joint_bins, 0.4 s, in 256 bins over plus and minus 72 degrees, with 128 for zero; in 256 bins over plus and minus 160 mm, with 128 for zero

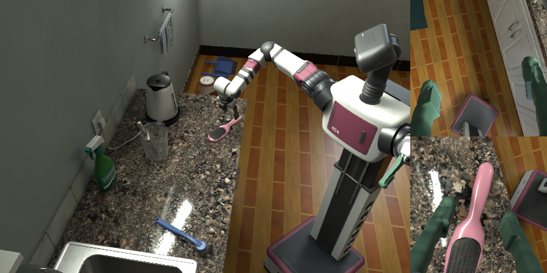R joints -31 91 108 82 -80 -1, 195 -560 84, -31 -8 -95, -21 98 -1, 56. L joints 40 135 124 -60 80 84, 295 296 450, 53 20 -83, 67 -70 26, 100. Torso joints 866. Camera 1074 492 1243, -41 -59 -69, -82 58 -1

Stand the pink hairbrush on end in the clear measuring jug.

127 126 128 126 128 128 143 128 128 128 128 128 128 255 128
